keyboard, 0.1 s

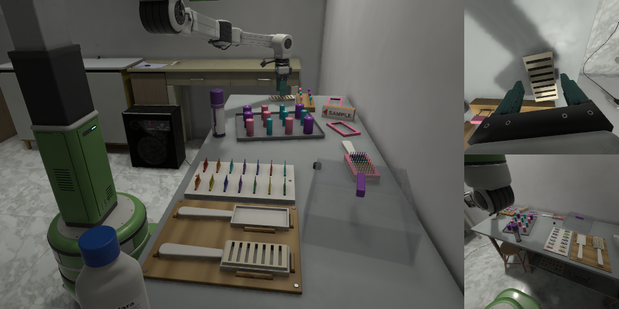R 226 419 1520, 0 100 0, -8 0 100, 74. Base. Camera 1314, -1 45 89, 100 3 0

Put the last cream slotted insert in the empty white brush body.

> d1 f3 w1
